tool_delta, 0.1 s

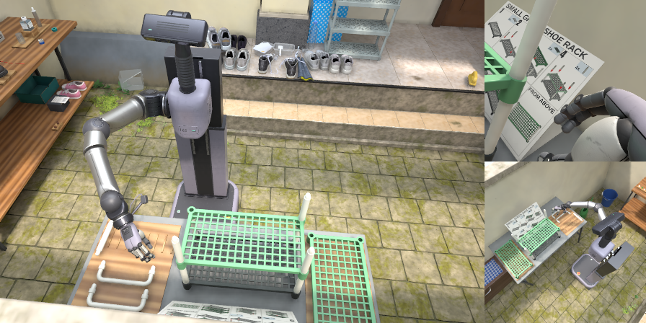R -281 989 500, 46 88 -12, 25 -26 -93, 33, tips 12 16 104, 20 62 105, 5 62 105, -8 34 55. Base. Camera 1196, 1 74 67, 100 -2 0

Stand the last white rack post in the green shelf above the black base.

R472475500501487481499t500500500i500500500m500500500r500500500 B500500500
